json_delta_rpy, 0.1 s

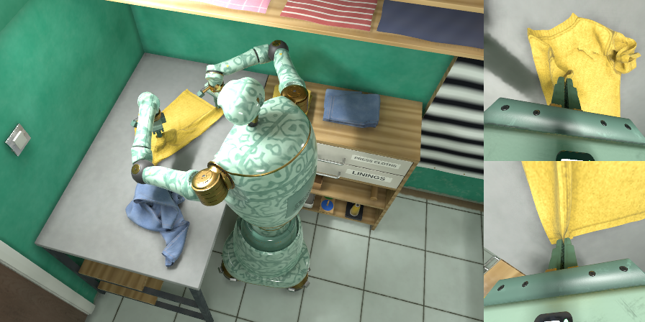R 488 -217 49, 0 0 -100, 100 -2 0, 3. L 555 98 92, 0 0 -100, 87 -49 0, 4. Base. Camera -426 648 1501, 36 -40 -84, -77 -64 -2

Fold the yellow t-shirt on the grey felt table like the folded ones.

{"right": {"position": {"x": -2.1, "y": -0.6, "z": 0.0}, "grip": 0.05}, "left": {"position": {"x": -8.2, "y": 0.9, "z": 3.2}, "rotation": {"roll": -0.3, "pitch": 0.2, "yaw": 2.0}, "grip": 0.00}}
